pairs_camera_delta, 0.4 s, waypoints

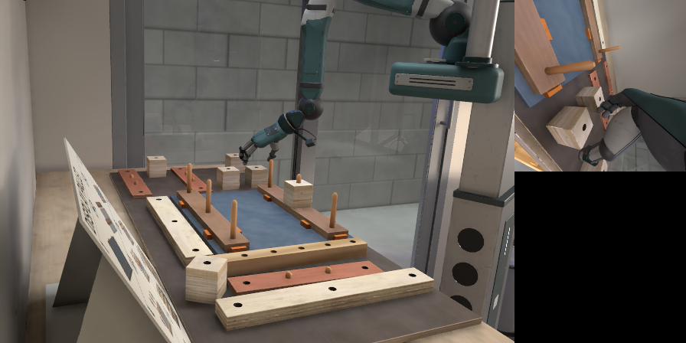R 1 -40 1487, -27 64 72, -92 4 -39, 70, tips 16 4 124, 24 89 126, 7 89 126. Base. Camera 414, 5 -97 -24

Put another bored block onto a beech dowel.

position x=-2 y=+39 z=+11 rotation rx=+0.0 ry=+0.2 rz=-0.3 index index_x=+0 index_y=+1 index_z=+0 middle middle_x=+0 middle_y=+1 middle_z=+0 | base forward=+0 left=+0 turn_left=+0.0
